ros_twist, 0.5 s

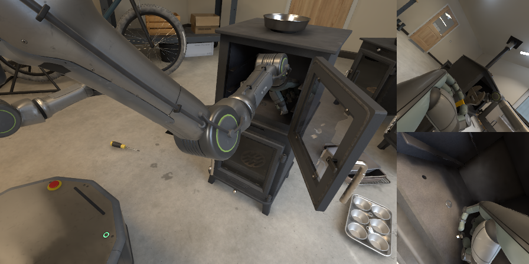R 813 -438 516, 15 -38 -91, 97 23 7, 0, tips 9 42 128, 32 66 130, 7 52 82, -12 49 74, -26 49 66. L 581 -13 599, 0 -100 0, -98 0 -18, 4, tips 21 -38 129, 22 -67 130, 8 -53 74, -12 -52 66, -26 -50 60. Camera 56 -580 921, 66 46 -59, 59 -81 3

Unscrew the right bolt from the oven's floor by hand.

right_twist: {linear: {x: 0.000, y: 0.000, z: 0.000}, angular: {x: 0.00, y: 0.00, z: 0.00}}
right_gripper: {position: 0.009}
right_thumb: {thumb_x: 0.029, thumb_y: -0.008, thumb_z: 0.000}
right_index: {index_x: -0.025, index_y: 0.007, index_z: 0.001}
right_middle: {middle_x: 0.000, middle_y: 0.000, middle_z: 0.000}
right_ring: {ring_x: 0.000, ring_y: 0.000, ring_z: 0.000}
right_little: {little_x: 0.000, little_y: 0.000, little_z: 0.000}
left_twist: {linear: {x: 0.000, y: 0.000, z: 0.000}, angular: {x: 0.00, y: 0.00, z: 0.00}}
left_gripper: {position: 0.000}
left_thumb: {thumb_x: 0.000, thumb_y: 0.000, thumb_z: 0.000}
left_index: {index_x: 0.000, index_y: 0.000, index_z: 0.000}
left_middle: {middle_x: 0.000, middle_y: 0.000, middle_z: 0.000}
left_ring: {ring_x: 0.000, ring_y: 0.000, ring_z: 0.000}
left_little: {little_x: 0.000, little_y: 0.000, little_z: 0.000}
